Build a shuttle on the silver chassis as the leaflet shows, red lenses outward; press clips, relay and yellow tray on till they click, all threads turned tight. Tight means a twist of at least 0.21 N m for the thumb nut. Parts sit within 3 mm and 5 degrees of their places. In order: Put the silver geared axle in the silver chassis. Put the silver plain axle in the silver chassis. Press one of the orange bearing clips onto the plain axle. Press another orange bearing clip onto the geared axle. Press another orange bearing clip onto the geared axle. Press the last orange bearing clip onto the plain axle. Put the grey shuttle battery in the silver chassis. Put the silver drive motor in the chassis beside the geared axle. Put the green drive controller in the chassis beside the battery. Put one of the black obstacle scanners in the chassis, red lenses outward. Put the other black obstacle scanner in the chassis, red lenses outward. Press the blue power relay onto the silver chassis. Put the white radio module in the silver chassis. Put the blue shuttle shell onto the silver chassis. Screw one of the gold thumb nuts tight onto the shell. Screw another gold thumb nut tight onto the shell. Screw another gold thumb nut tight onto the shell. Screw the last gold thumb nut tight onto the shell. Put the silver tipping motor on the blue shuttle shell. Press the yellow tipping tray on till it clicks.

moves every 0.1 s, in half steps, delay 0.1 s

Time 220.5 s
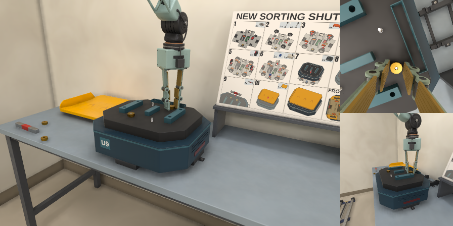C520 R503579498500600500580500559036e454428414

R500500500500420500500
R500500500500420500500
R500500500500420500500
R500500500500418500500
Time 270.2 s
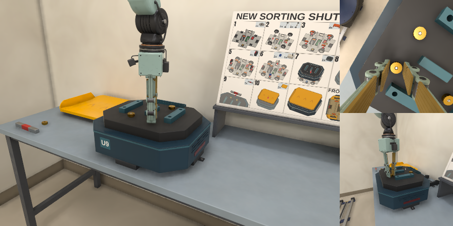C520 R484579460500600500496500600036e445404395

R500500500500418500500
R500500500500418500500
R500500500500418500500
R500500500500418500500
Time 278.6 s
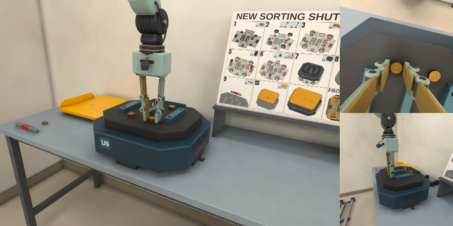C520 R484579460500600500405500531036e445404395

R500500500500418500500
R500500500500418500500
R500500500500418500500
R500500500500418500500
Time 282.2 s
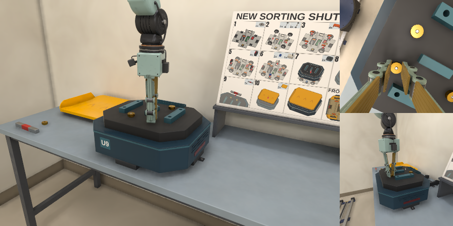C520 R484579460500600500520500598026e445404395

R500500500500582500500
R500500500500580500500
R500500500500580500500
R500500500500582500500
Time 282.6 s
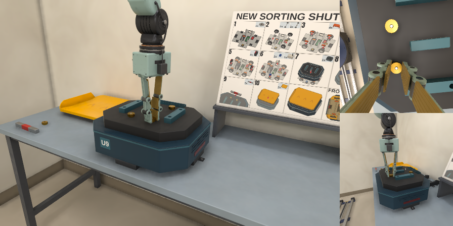C520 R484579460500600500572500569026e445404395

R500500500500582500500
R500500500500582500500
R500500500500584500500
R500500500500580500500
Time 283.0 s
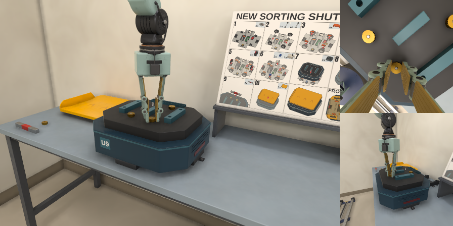C520 R484579460500600500598500518027e445404395

R500500500500552500500
hold
hold
R500500500500502500500
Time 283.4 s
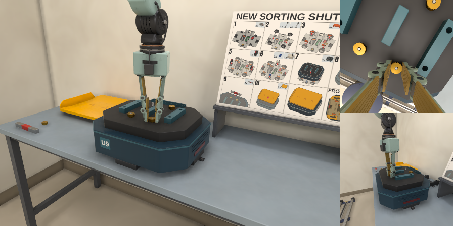C520 R484579460500600500599500488028e445404395

hold
R500500500500502500510
R500500500500502500508
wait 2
R500496500
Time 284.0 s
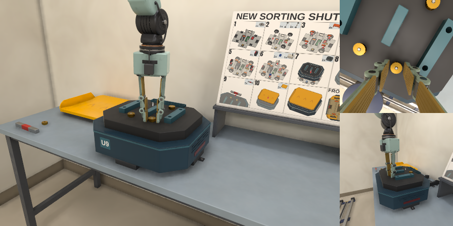C520 R484579460500600500599500487037e445404395

R500480500
R496464502500498500509
R480454510500492500500
R458456521500484500500
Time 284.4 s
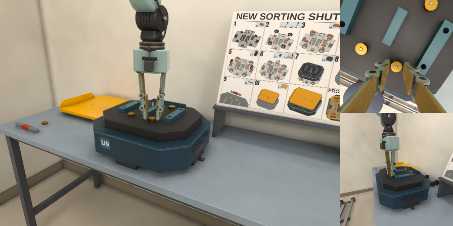C520 R484575460500600500599500487036e443402393

R429464537500464500500
R406476548500444500500
R393490559498434499500
R391496559499434502500
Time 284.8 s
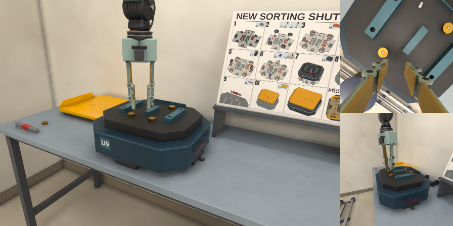C520 R470568467500600501599499512045e433398393

R392504558500434503500
R393510556500434503500
R390514556500434503500
R389516558500434503500
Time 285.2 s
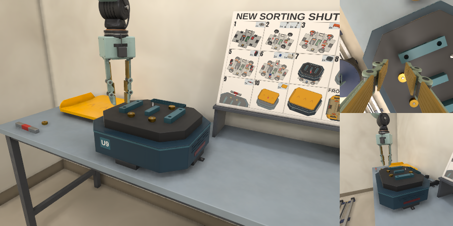C520 R447568479501600500582499558045e420399401

R392518558500436503500
R393518556502436504500
R395522557502434504500
R393526556502434504500
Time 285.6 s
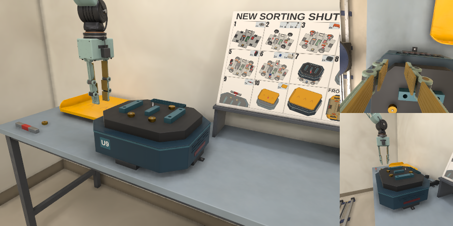C520 R424571491502600499545500589045e407404409

R392526558502434504500
R393528556502434504500
R395528557502436504500
R395530557503436502500
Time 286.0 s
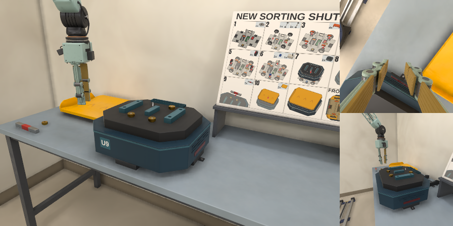C520 R401577503501600499497501600045e395411418

R395534557503434502500
R394536554503434502500
R397538554502434504500
R397538557502434504500
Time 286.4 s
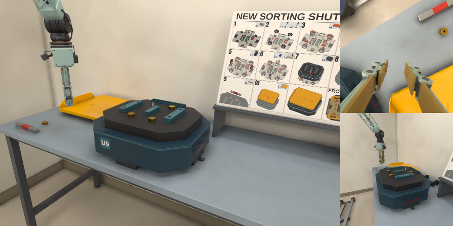C520 R378583514501600499451502587045e381421427

R397542557503434502500
R399546555503436502500
R401550552503436502500
R404556554505436504500
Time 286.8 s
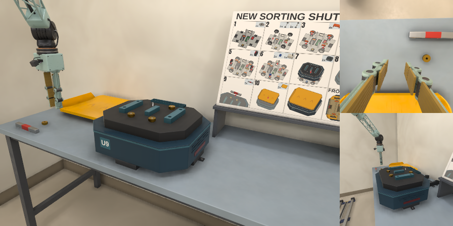C520 R356591525501600498416502554045e368434435

R410562549505440504500
R425564542505448504500
R450558528505468504500
R477544515
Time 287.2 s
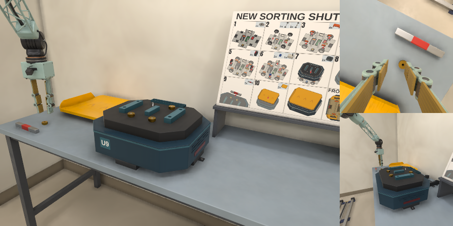C520 R338604535501600498401502513045e356451442

R494522505
R502508501503502502500
hold
hold
